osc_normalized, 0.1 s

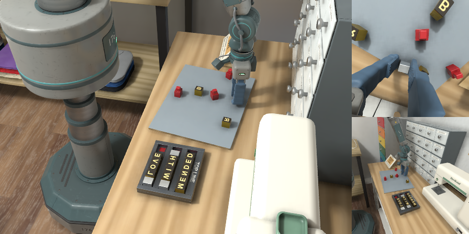R 580 -137 787, 0 0 -100, -4 100 0, 28. Camera 489 -1059 1581, -8 71 -70, 100 9 -2

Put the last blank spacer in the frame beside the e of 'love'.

[0.000, 0.000, -0.002, 0.001, 0.001, -0.007, 1.00]
